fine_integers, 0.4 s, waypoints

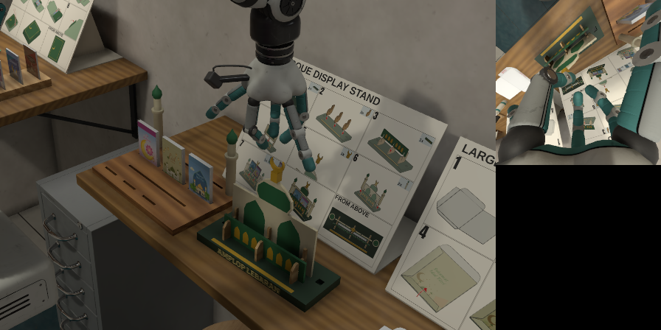R 596 -74 251, 6 1 -100, 100 4 6, 25, tips 0 -21 146, 112 -37 130, 12 16 147, -12 16 147, -113 -37 129. Base. Camera -108 -725 811, 59 59 -54, 73 -69 4
59594,-7389,25094,21479,22363,805,2490,0,-2086,14631,11208,-3652,12957,1183,1634,14662,-1217,1628,14665,-11290,-3664,12915,0,0,0

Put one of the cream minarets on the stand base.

64932,7300,22627,22165,22182,22,3175,0,-2327,14632,11206,-3657,12953,1387,1873,14676,-1378,1890,14679,-11203,-3668,12973,-9,-13,-2
